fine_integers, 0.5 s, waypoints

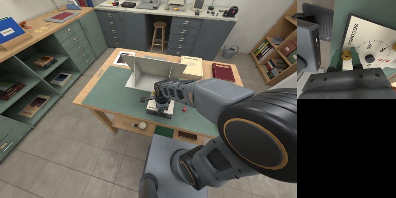R 311 190 98, 0 0 -100, 90 43 0, 26. Camera 9 184 630, 55 14 -83, 25 -97 0
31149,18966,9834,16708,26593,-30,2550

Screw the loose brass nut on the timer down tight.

31178,18986,9921,27464,15139,9,2098
